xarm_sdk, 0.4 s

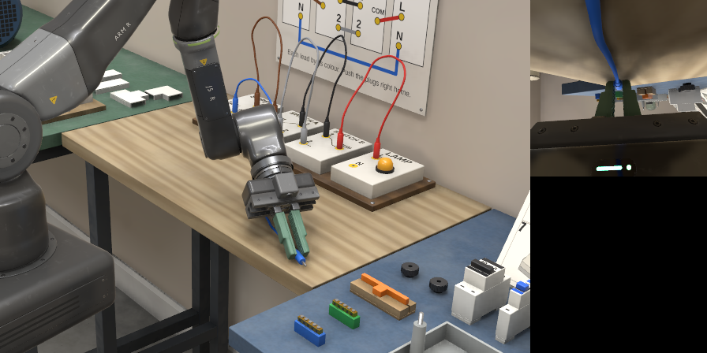R 427 -249 815, -41 -70 -58, 86 -51 0, 10. Base. Camera -528 -939 1473, 71 57 -41, 63 -77 3
arm.set_servo_cartesian([426.9, -249.4, 815.1, 179.9, 54.3, 59.4])
arm.set_gripper_position(79)
base.move(0.0, 0.0, 0.0)

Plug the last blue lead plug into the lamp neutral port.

arm.set_servo_cartesian([450.1, -241.1, 859.5, 179.8, 47.3, 55.2])
arm.set_gripper_position(1)
base.move(0.1, -0.1, 0.0)
